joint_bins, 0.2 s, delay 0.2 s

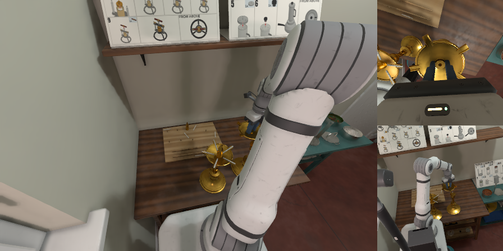R joints 35 14 115 0 51 -56, 424 -255 308, 0 1 -100, 35 -94 -1, 25. Torso joints 570. Base. Camera 4 134 823, 69 -14 -71, -19 -98 0

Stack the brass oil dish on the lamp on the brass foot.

135 127 131 128 126 121 24 128 128 128 128
